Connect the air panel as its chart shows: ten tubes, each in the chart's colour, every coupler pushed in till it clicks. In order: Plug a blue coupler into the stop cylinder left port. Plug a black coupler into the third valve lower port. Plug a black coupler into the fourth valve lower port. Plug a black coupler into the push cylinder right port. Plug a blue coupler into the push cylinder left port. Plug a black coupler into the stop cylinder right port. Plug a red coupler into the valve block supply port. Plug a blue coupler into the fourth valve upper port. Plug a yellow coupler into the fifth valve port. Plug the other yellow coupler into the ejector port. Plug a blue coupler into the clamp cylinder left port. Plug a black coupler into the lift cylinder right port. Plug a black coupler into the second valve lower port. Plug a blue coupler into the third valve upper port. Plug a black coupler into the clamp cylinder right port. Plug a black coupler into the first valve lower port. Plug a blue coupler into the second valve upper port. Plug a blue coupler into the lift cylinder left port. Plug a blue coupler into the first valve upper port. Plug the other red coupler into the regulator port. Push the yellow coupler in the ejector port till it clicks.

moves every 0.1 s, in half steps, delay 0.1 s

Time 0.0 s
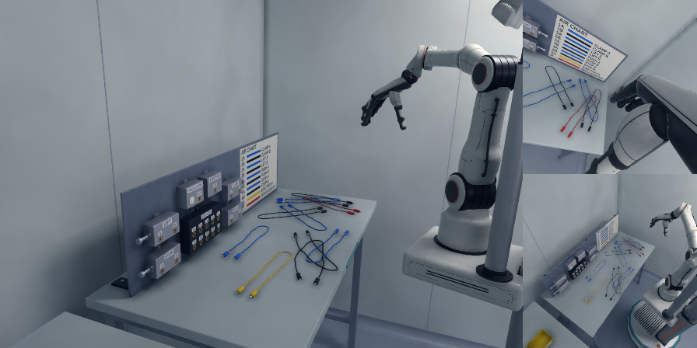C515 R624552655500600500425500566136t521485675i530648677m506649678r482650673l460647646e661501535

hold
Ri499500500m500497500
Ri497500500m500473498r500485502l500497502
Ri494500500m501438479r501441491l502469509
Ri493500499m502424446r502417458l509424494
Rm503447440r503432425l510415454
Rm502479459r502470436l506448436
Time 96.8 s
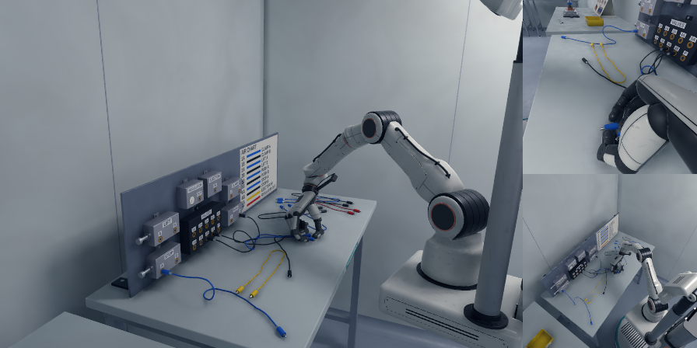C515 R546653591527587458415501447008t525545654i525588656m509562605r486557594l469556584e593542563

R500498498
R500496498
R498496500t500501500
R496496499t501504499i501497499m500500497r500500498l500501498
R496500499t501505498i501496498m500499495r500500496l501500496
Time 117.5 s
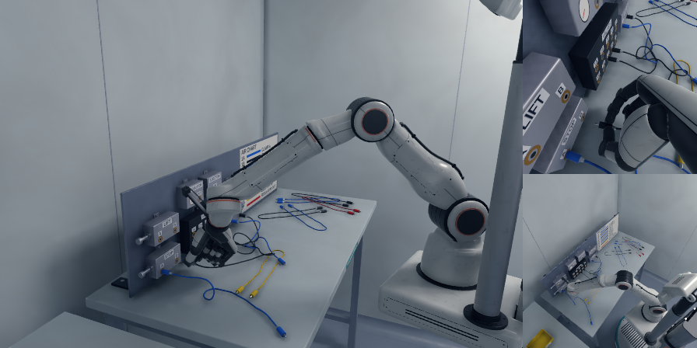C515 R445642522444582496539531587000t525553655i530578657m509564588r485561579l469560572e562528495

Rt505517491
Rt505515492i499485491
R502498500t504511495i498489494r500501499
Rt504508496i499492496
R500498502500502500500i500492496
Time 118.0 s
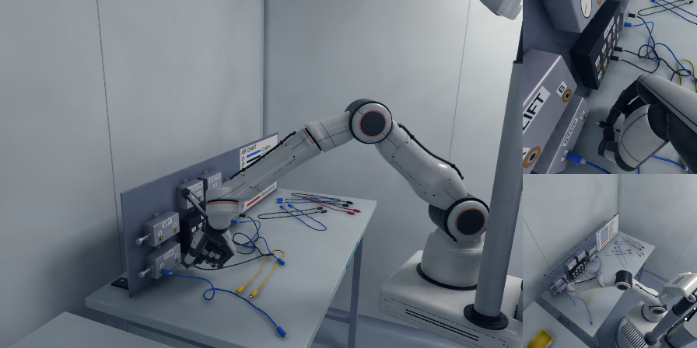C515 R445642522443582496539531587000t526552655i526578657m509564588r485562579l469560572e562529495

R493498507498504498500
R486500512497504493500
R481500515497506493500
R482500513497506493500t502509496r500500501
R487500506
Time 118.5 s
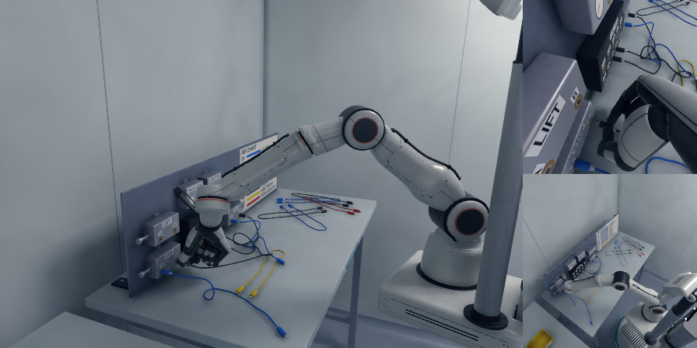C515 R441643525448585497545531584000t526552655i526578657m509564588r486562579l469560572e557534496

R493498503t502510495i502491495
R497496504t502509496i502492496r500500499
Rt502508496
R500496502i501492496
R500496502
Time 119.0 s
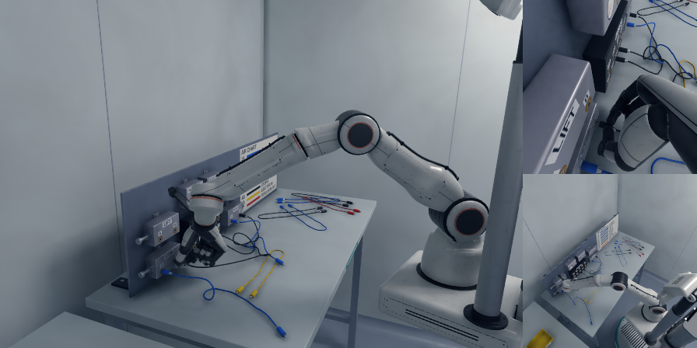C515 R439643525448585497545531584000t526552654i526578657m509564588r486561579l469560572e556536496

R500496502
Rt503510495i502491495
Rt502512494i502489494
Rt503514493i503488493
Rt503516492i503486492
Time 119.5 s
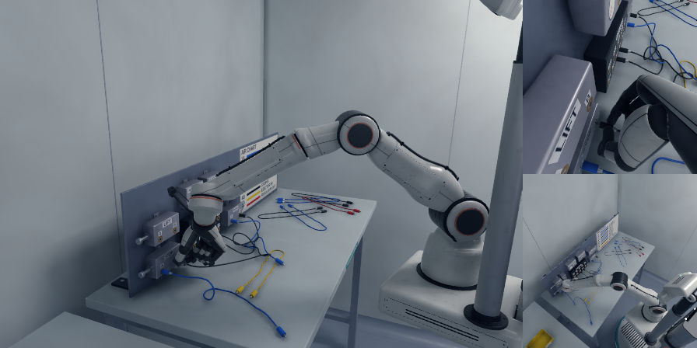C515 R439642525448585497545531584000t526552654i526578657m509564588r486561579l469560572e556536496

R502496502t503518491i503483490
R500494502
R498494502
R496492501
R495492503
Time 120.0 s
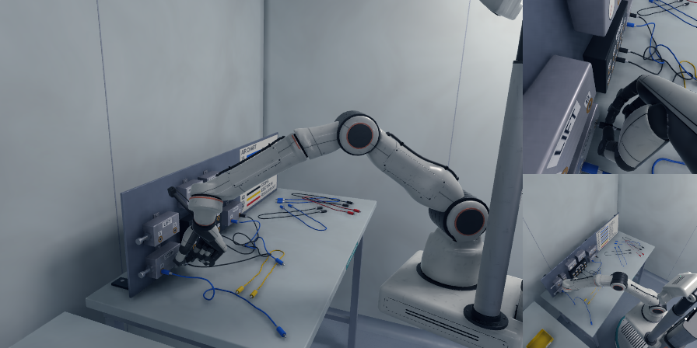C515 R439643526448585497545531584000t526553655i529579657m509564588r486561579l469560572e556536497

R493492503
R493490503
R493490503
R493490503
R491492503
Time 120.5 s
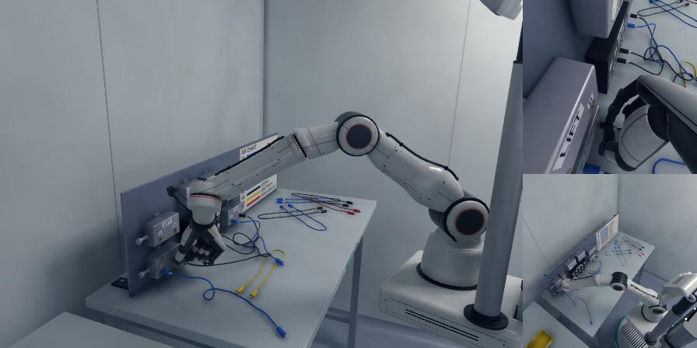C515 R439642526448586497545531584000t524553655i529579657m509564588r486561579l469560572e555537497

hold
R492492501t506517491i500482488
R491492503
R489492502
R489492502
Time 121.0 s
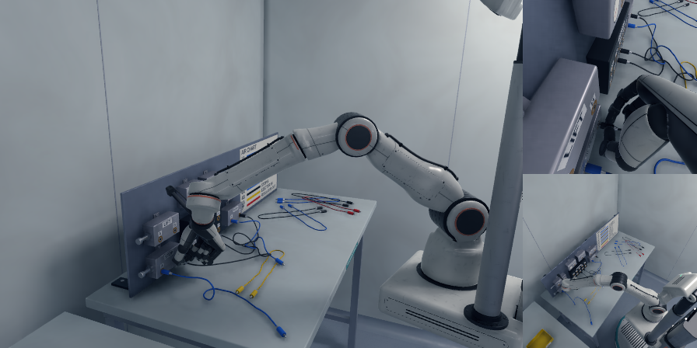C515 R438642526448585497545531584000t524553654i529579657m509564588r486561579l469560572e555537497

R489492502
R489492504
hold
R489494504
R491492503
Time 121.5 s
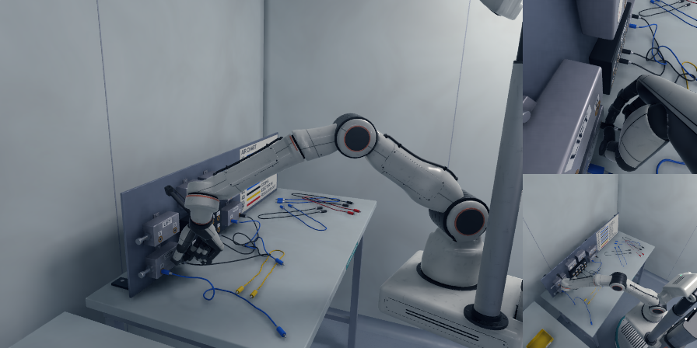C515 R437642527448585497545531584000t524553654i529579657m509564588r486561579l469560572e554538497

R491492503
Rt507517491
hold
hold
R496496501t504510496i500489494
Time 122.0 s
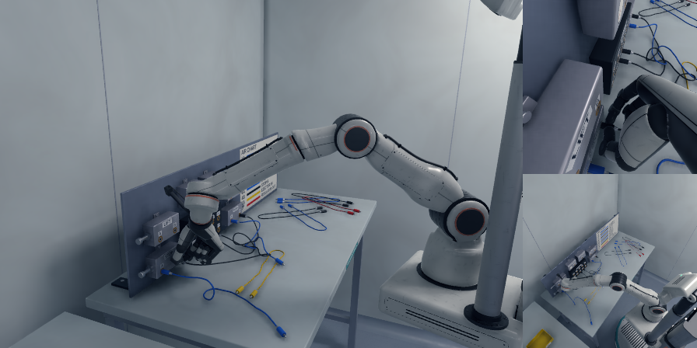C515 R437642527448585497545531584000t524553654i529579657m509564588r486561579l469560572e554538497

R500498502500500500500t500501500i500499500
R502498500t500499500i500501500
Rt500498500i501502500
Rt500498500i500503500
R504498501t500497500i500503500
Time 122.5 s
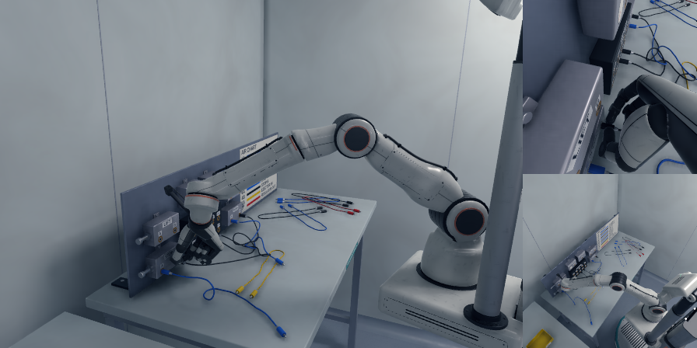C515 R437642527448585497545530584000t524551655i529581657m509564588r486561579l469560572e554538497

R510492500t500492500i498509500m500499506r500499502l500499502
R519486497t500491500i497509500m500499508r500497509l501497507
R530480493t500495500i497506499m500499508r500499507l501498505
R538478490m500500509r500499504l501498507
R527482495m500500508r500497505l500500504
